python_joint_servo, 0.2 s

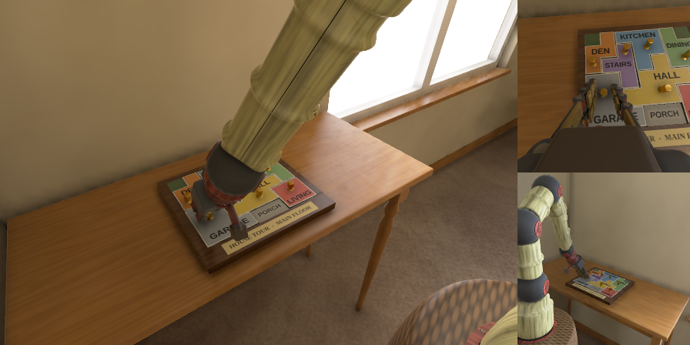R joints -6 -7 62 94 79 -17 -56, 614 -16 52, 56 -23 -80, -37 -93 1, 31. Torso joints 140. Camera 216 297 526, 50 -62 -61, -79 -62 -2
arm.servo_j([-0.108, -0.118, 1.074, 1.649, 1.384, -0.297, -0.980])
arm.gripper.move(0.031)
torso.move(0.140)

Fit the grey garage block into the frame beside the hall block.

arm.servo_j([-0.115, -0.120, 1.000, 1.713, 1.427, -0.299, -1.019])
